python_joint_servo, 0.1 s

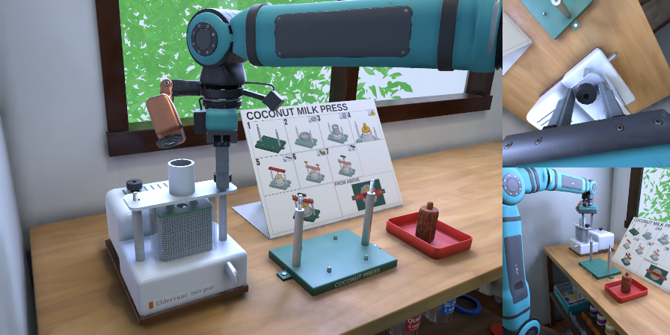R joints -30 -4 97 0 87 -35, 543 273 1026, 0 -1 -100, -90 44 -1, 40. Camera -53 550 1265, 83 -46 -32, -48 -88 2
arm.servo_j([-0.518, -0.073, 1.698, -0.008, 1.515, -0.602])
arm.gripper.move(0.040)

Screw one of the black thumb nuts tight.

arm.servo_j([-0.514, -0.075, 1.699, 0.001, 1.512, -1.244])
